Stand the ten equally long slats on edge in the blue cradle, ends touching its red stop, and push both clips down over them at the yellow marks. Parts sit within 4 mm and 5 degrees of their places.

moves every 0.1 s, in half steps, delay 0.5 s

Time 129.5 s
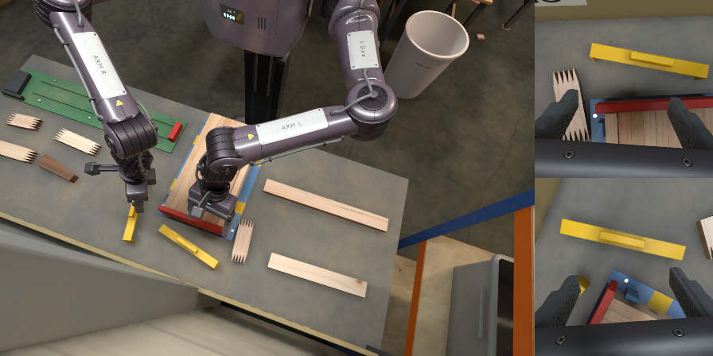C567 R427699318475597496482500598092e414603384 L475699297481591463411500545092e561616337

hold
hold
hold
hold
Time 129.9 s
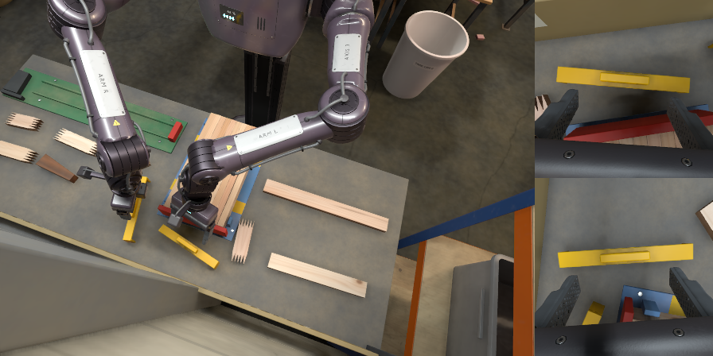C567 R422704315475597502506500600092e420607380 L465704294478590463415500552092e550619338

hold
L504498502
R502500504
hold
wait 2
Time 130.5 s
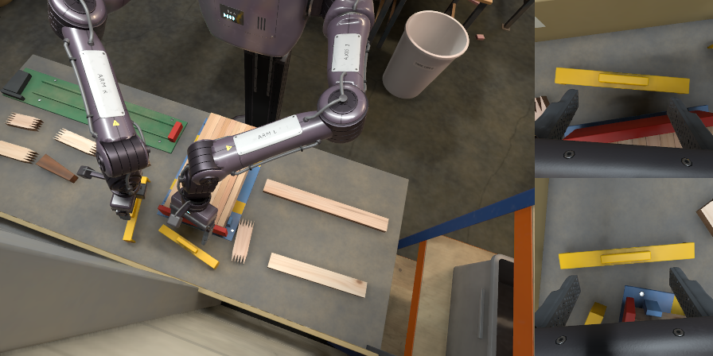C567 R422704315475597501507500600092e420607380 L464705294477590463415500552092e549619338

R500502502 L500502500
R498506504 L498508498
R496514506 L496516496
R494522506 L494522494
R490532505 L493528489500500502500
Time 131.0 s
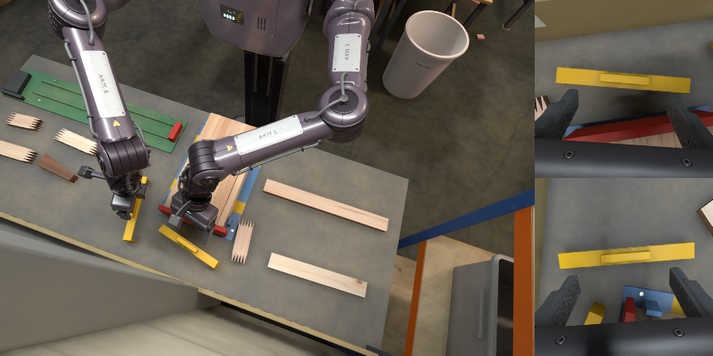C567 R422704315475597501507500600092e420607380 L465705294477590463415500552092e550619338

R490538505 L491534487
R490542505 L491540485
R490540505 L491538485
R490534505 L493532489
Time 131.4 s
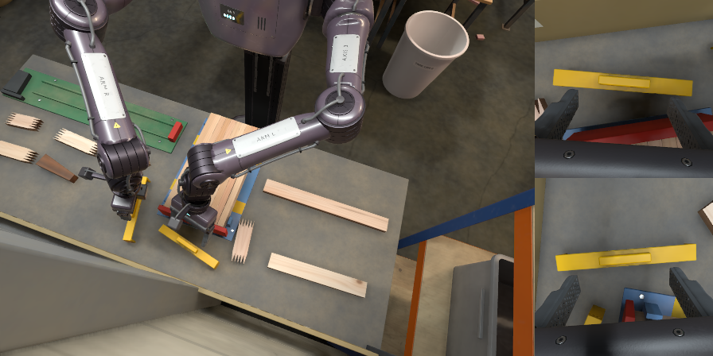C567 R422706316475597502507500600092e420608380 L464707293477590463415500552092e548620338

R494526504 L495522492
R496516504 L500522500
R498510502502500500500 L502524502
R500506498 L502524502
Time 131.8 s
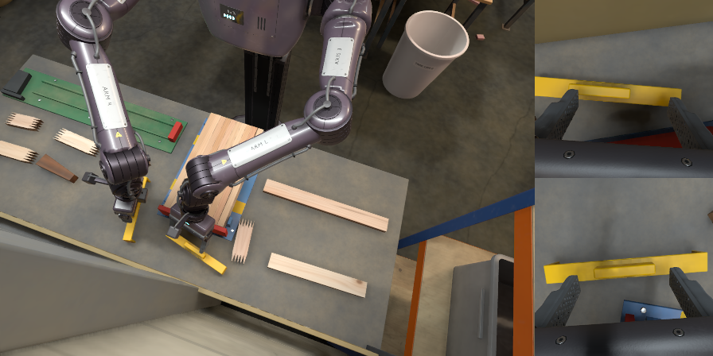C567 R419716316475597502507500600092e420614380 L462716289477590463415500552092e544625339

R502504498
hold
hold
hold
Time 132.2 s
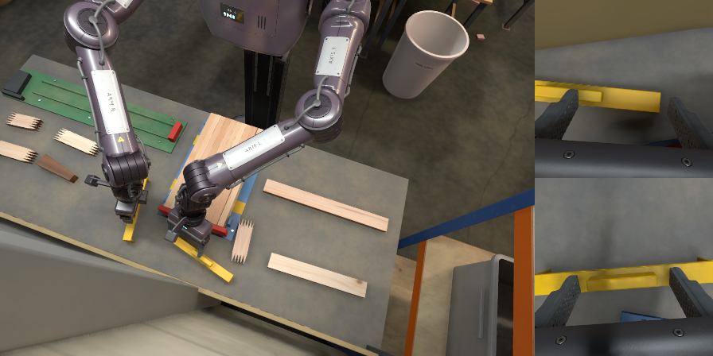C567 R417721317475597502507500600092e421618380 L460718287477589461415501552092e540627341

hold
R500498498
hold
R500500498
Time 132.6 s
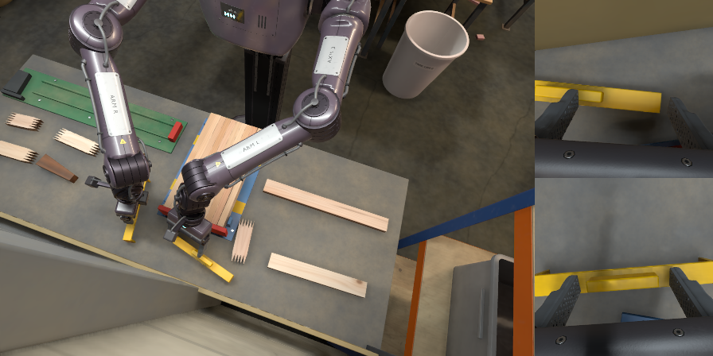C567 R417721317475597502507499600092e422619379 L460718287479589460414503552092e539627341

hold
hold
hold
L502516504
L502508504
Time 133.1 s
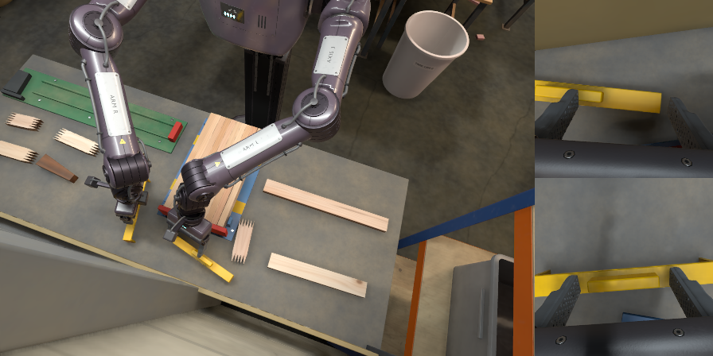C567 R417721316475597502507500600092e423619379 L460718287479589460414503552092e539628341

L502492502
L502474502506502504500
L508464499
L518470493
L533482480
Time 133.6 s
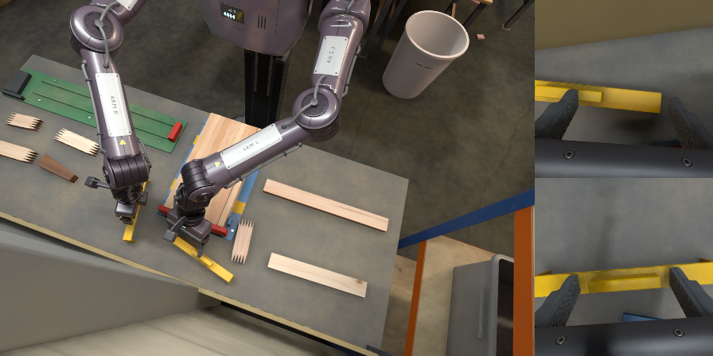C567 R417721316475597502507499600092e423619379 L460718287479589460414503552092e539627341

L544494469
L544502467500502500500
L536506474
L521512487
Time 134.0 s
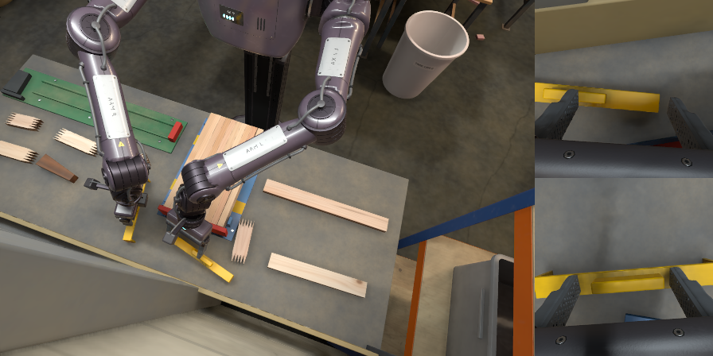C567 R417722316475597502507499600092e422619379 L461714286477590463415500553092e542625340

L508520499
L502528502
L502530502
L502524502
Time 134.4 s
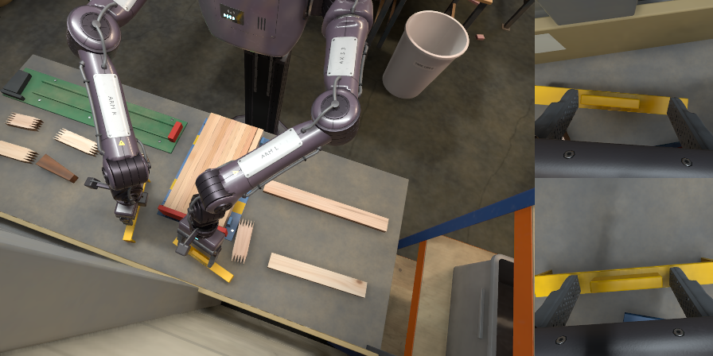C567 R417721316475597502507499600092e422619379 L470713279477590463415500553092e548624339

L502516504
hold
hold
L500498502
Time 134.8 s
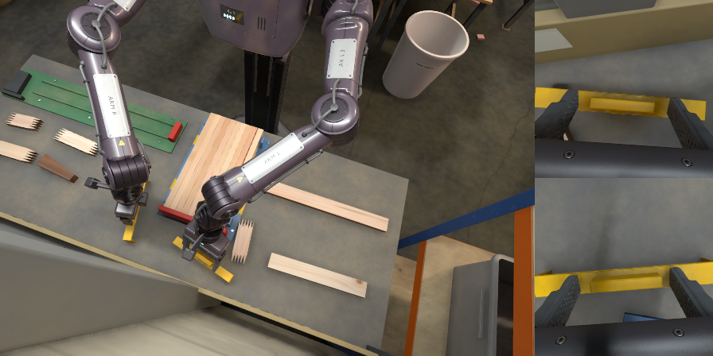C567 R417721316475597502507499600092e422619379 L472718278477590463415500553092e548626339

hold
hold
hold
R500498504500500500460 L502498504500500500460
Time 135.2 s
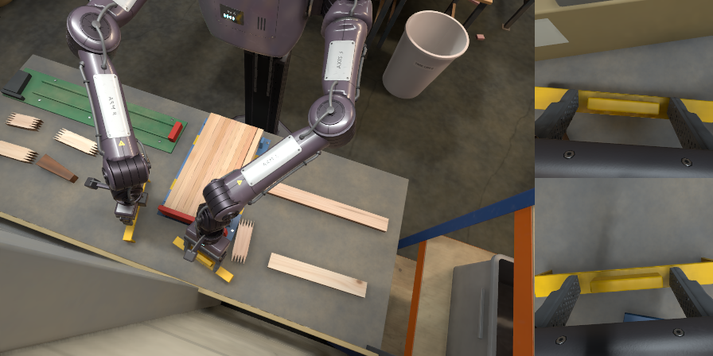C567 R417721316475597502507499600092e422619379 L472721278477590463415500553092e547628339

R500498504500500500460 L502498504500500500460
R500498504498500502460 L502498502500500500460
R502498504498500502460 L502498502
R502498504500500500460
R502498504500500500490 L502498504500500500460
R500498504500500500490 L502498502500500500460
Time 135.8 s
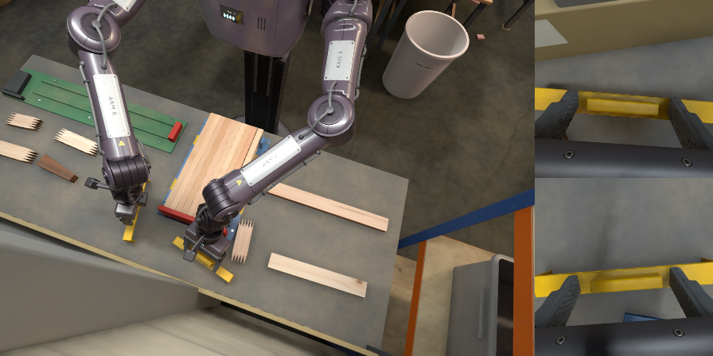C567 R417721316475597502507499600092e422619379 L471721278477590463415500553092e547628339

R500498504500500500490 L502498502500500500490
L502496504500500500490
R502488504 L502488504500500500490
R502476504 L502476502
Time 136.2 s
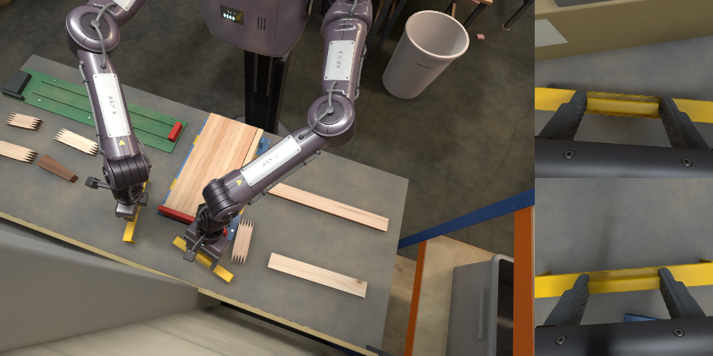C567 R417721316475597502507500600069e422619379 L471721278477590464415500553075e547628339

R500456504 L500458502
R500440504 L500440502
R500430506 L502428504
R501428508500498500500 L504426506
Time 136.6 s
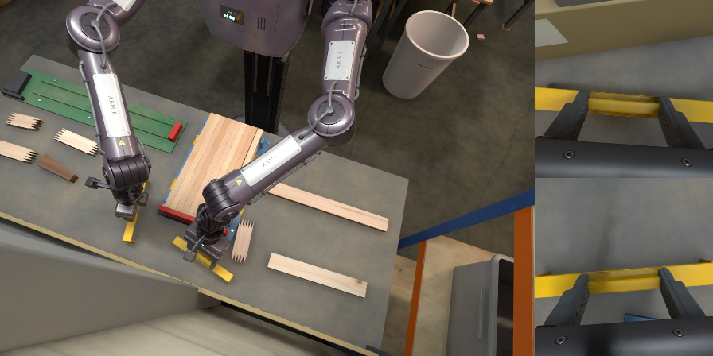C567 R417721316475597502507500600069e422619379 L472721278477590464415500553069e547628339

R499436518500492500500e485456511 L501436516500498500500
R498452532502482500500 L500450528500496500500
R495470550502468500500 L499470548500494500500
R494486566500456498500 L498486562500492500500e508490499
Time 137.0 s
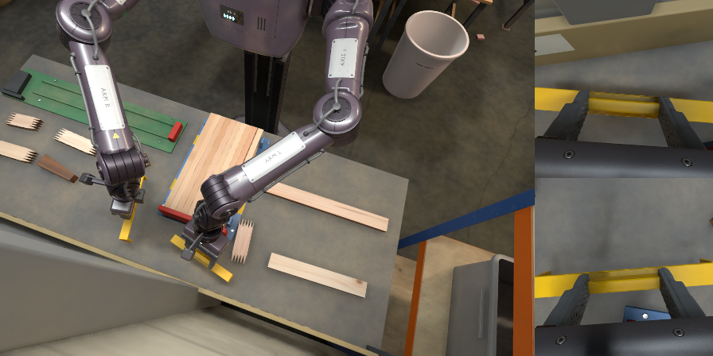C567 R417715316475597502507500600069e419613380 L471715278477590464415500553069e549624338

R495496578500448498500 L499496574500490500500
R497498582500444500500 L499498578500490500500
R499498582500444500500 L499500578500490500500
R498500584500444500500e437504576 L501500578500490500500
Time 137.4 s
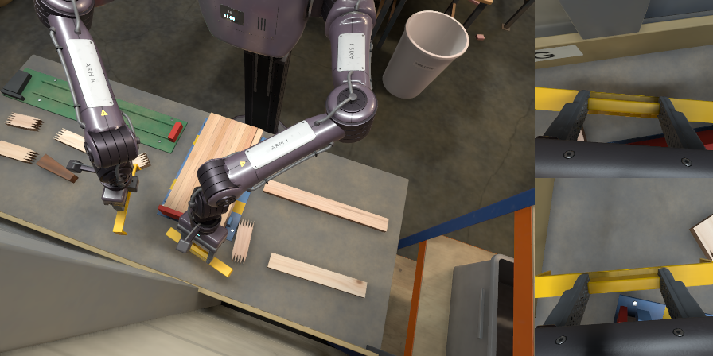C567 R417700319475597500500500600069e413603384 L472699281477590463415500552069e553617338

R496500584500442500500e438512584 L499500578500490498500
R497500582500442500500e444520589 L499500578500490498500
R497498582500444498500e450526597 L499498578500490500500
R499498580502446500500e458536597 L499498574500490500500e474492504
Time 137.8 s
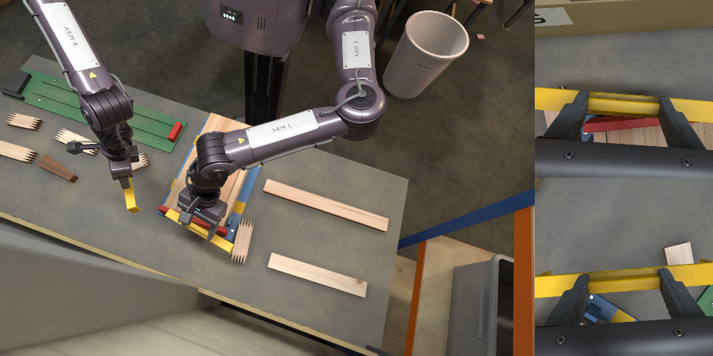C567 R416698335477597490462500593069e398596398 L471697296479590462411499546069e556616337

R499498570500454500500e470536586 L502498564500492500500e466478502
R500500556500464500500e481526573 L503500550500494500500e470472504
R502500534500476500500 L504500532502496500500e478480501
R503498516502486500500 L503500516e486486501
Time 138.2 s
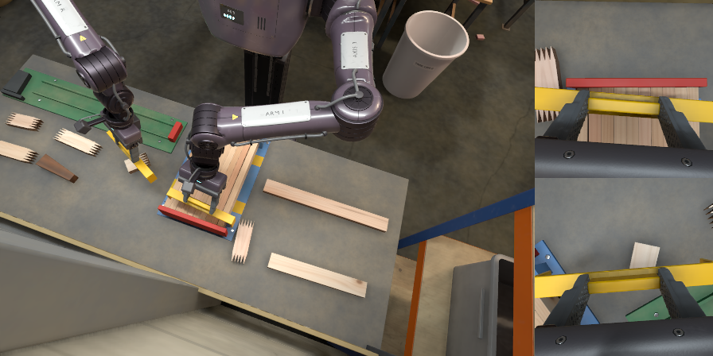C567 R415698353483597481426500567069e384598417 L471698313483590460408500539069e554617337

L504500504500498500500e490492501
hold
R502498502 L502498502500500500500
hold
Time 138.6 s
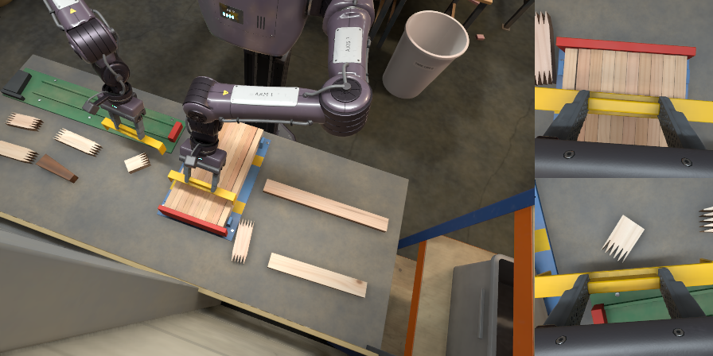C567 R414698368491597476407501538069e377605438 L470697327485590458406500533069e548613338

hold
hold
R504498502
hold
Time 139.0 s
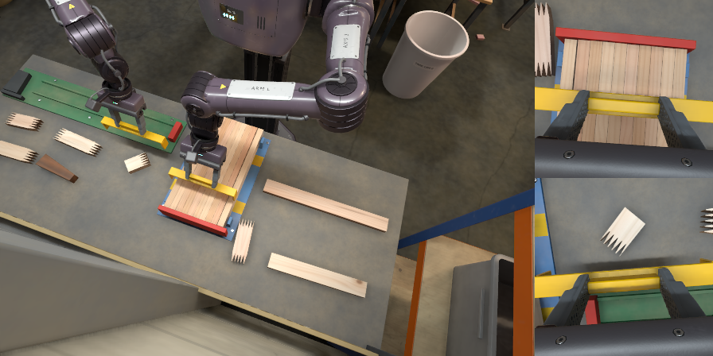C567 R414698370493597477405501532069e377605441 L470698329486590459405500532069e547611338

hold
hold
L502500500e494496500
R504496502 L502502500e492488501
L502508500
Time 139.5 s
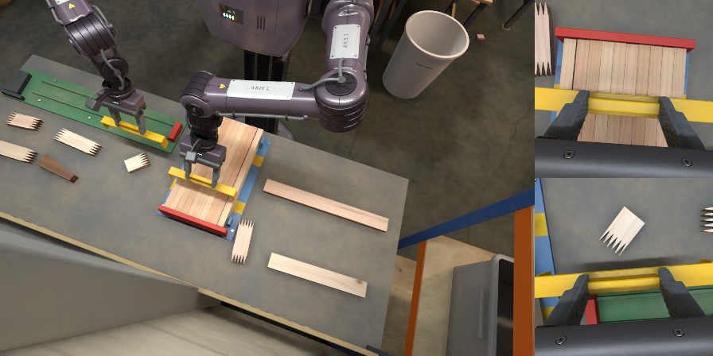C567 R414698370493597477405501532069e376606441 L470698329486590459405500532069e546611338

R502498502 L502514500
L502518500
L504522500
L504524502
L502524502
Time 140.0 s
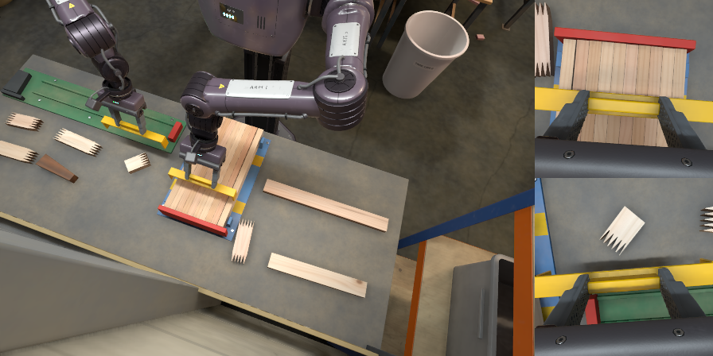C567 R414698370493597477405501532069e376605441 L470698329486590459405500532069e546609338

L502522502
L504522502
L504524502
L504528500
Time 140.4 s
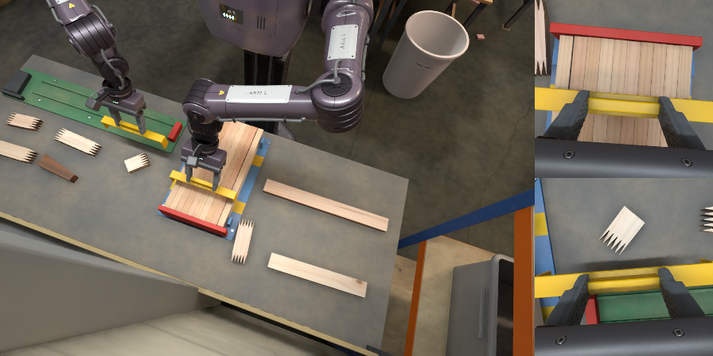C567 R414698370493597477405501532069e376606441 L470703328486590459405500532069e545611338

L504536500
L504540500
L506540500
L506538500
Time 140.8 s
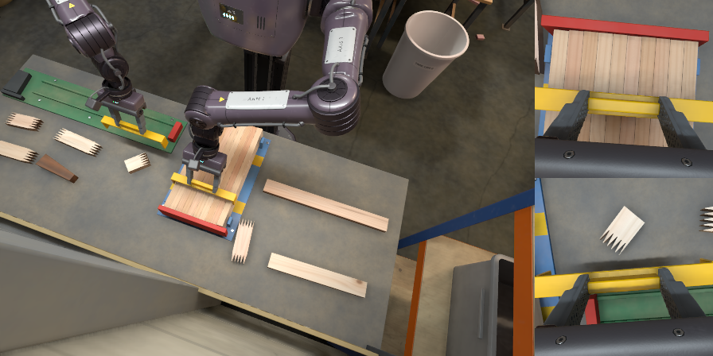C567 R414698371493597477405501532069e376606441 L470708329486590459405500532069e545614338

L504532502
L504530502
hold
L504532502
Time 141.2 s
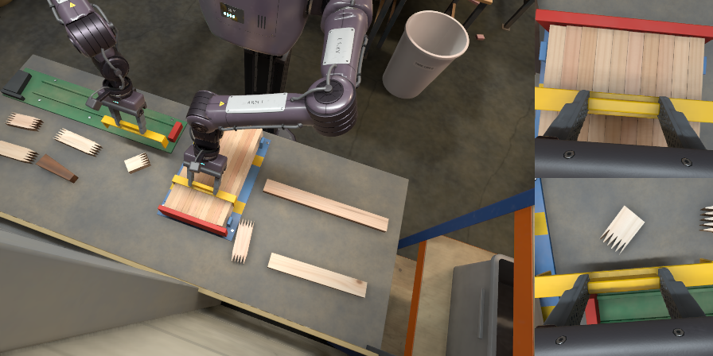C567 R414698371493597477405501532069e376605441 L470712328486589458405500532069e544617339

hold
hold
L508532503
L510532501
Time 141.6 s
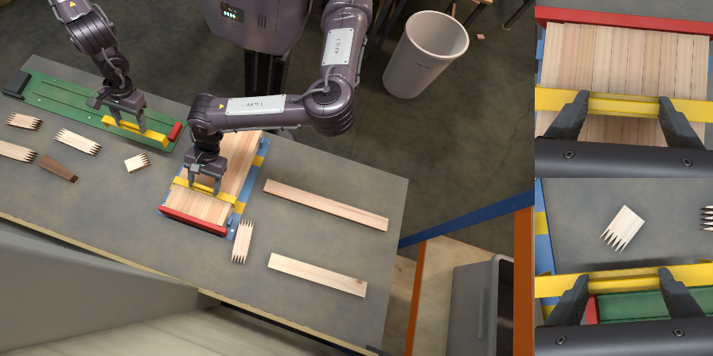C567 R414698371493597476405501532069e376605441 L470714328486589457405500532069e543618339

L516530499
L520530497
L526528496
L530528494
L533528492
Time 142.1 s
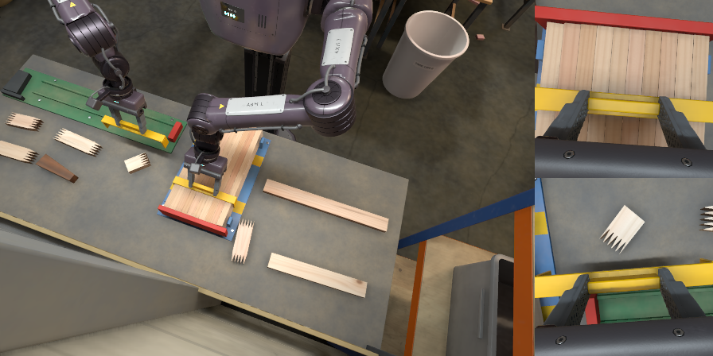C567 R414698371493597477405501532069e376606441 L470714328486589457405500532069e543618339

L535526492
hold
hold
hold
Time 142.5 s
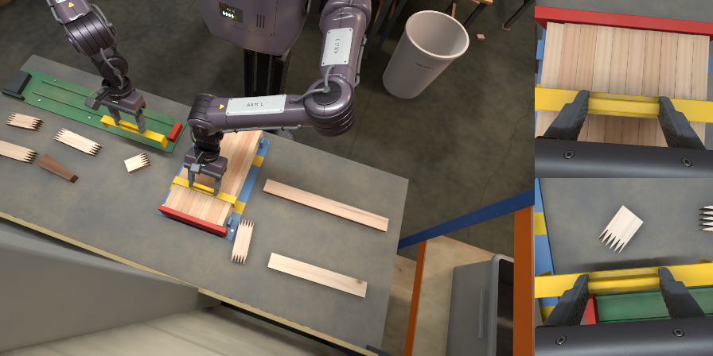C567 R414698371493597477405501532069e376605441 L470714328486589457405500532069e544618339

hold
L537528492
hold
L541530491
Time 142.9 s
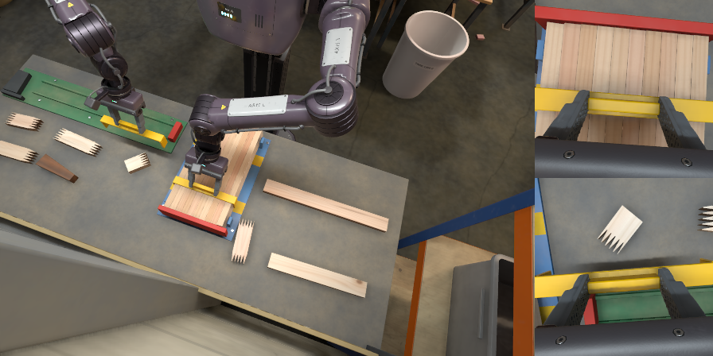C567 R413698371493597477405501532069e376605440 L470714328485589457405499532069e546618338

L545532489
L549534487
L551534487
L553534487
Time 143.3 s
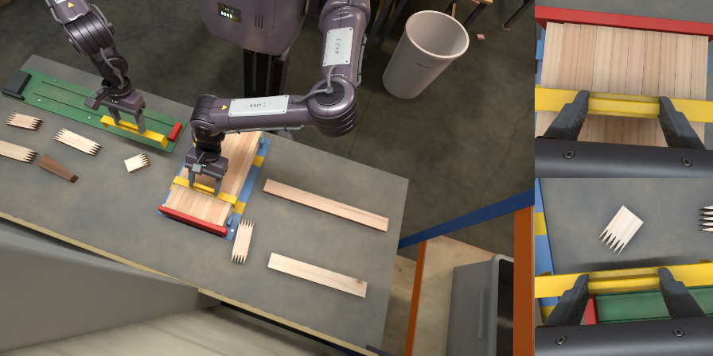C567 R414698371493597476405501532069e377605440 L470714328484589458405499532069e546618338

L553536487
hold
hold
hold
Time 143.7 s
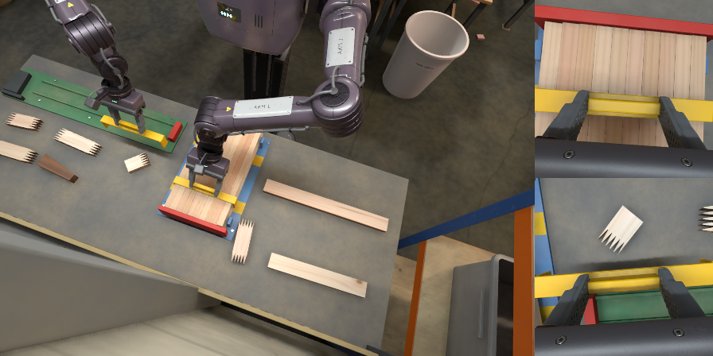C567 R414698371493597476405501532069e377605440 L470714328481589458406496533070e549618338

L547532489
L541528491
L532520494
L522512497
L514508501
L506504502
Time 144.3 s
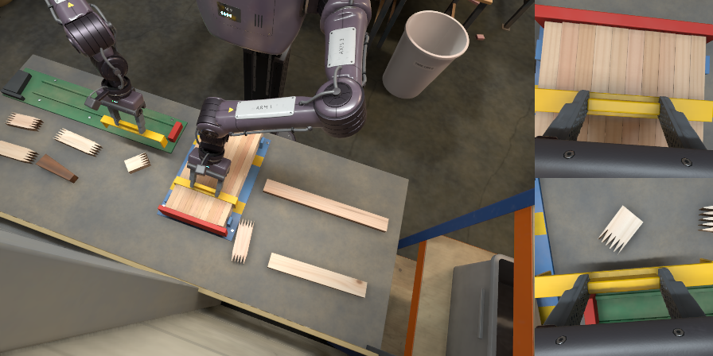C567 R414698371493597476405501532069e377605440 L471714328481589458406495533069e550618338

L502504504
L502504504501498492519
hold
hold
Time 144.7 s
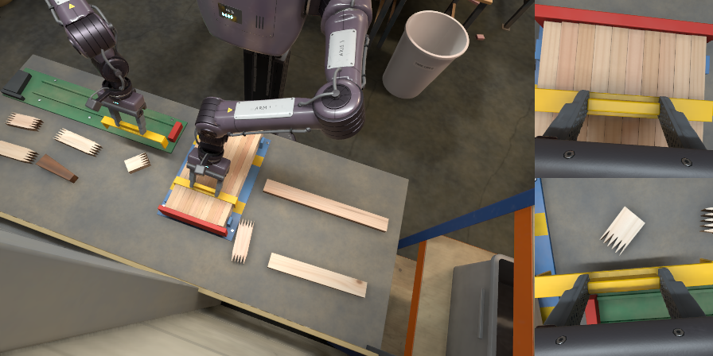C567 R414698370493597477405501532069e377605440 L471714328482589459406496533069e549618338

hold
hold
L502500502
L502498502
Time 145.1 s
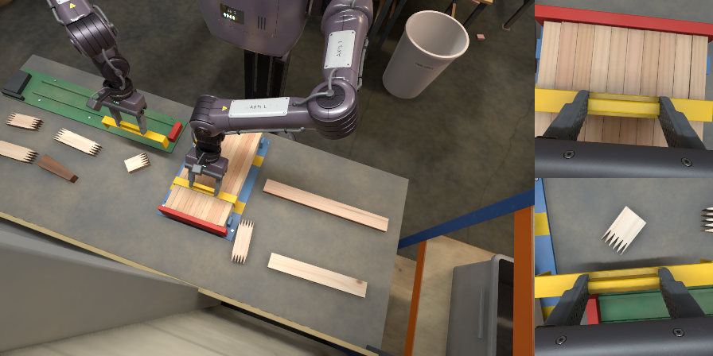C567 R415698370493597477405501532069e377605441 L470714328485589458405498532069e545618339

L502492500e498492498
L504480500e502484496
L506464500e504476498
R504498502 L508450501e510474497
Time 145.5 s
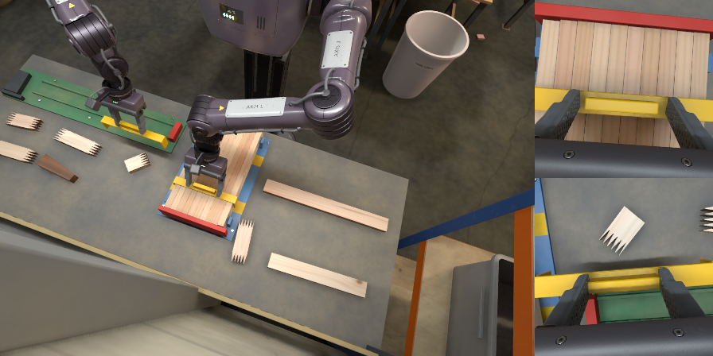C567 R414698370493597477405501532069e376606441 L470714329486590459405500532088e544619339

R510498503e501502492 L522440499502500500500e526470496
R520500501e501504486 L542436497
R544502503e506496462 L569446494504500498500
R566498502 L591458492506500498500
